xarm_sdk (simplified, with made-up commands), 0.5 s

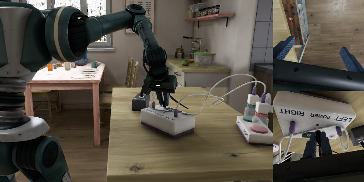R 177 -528 112, 48 -13 -87, 24 97 -1, 12. L 414 -49 250, 0 0 -100, 0 100 0, 110. Base. Camera -712 -595 374, 95 19 -24, 20 -98 1
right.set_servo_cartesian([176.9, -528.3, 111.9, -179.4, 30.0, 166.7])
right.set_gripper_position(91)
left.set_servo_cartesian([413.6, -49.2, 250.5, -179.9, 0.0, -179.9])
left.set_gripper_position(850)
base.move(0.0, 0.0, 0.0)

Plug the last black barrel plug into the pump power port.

right.set_servo_cartesian([170.7, -525.7, 104.2, -179.1, 44.8, 164.4])
right.set_gripper_position(3)
left.set_servo_cartesian([413.7, -49.2, 250.8, -180.0, 0.0, -179.9])
